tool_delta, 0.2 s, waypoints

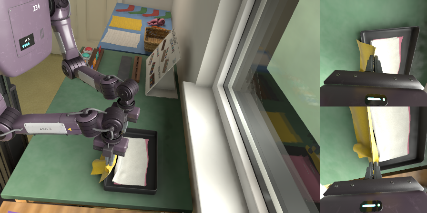R -68 750 596, -2 100 0, 99 2 -16, 2. L -39 750 772, -2 100 0, 99 2 -16, 2. Base. Camera 846, 10 61 78, 99 -16 0

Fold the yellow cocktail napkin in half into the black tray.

R502513506502500500498 L503513506503500500498 B500500500
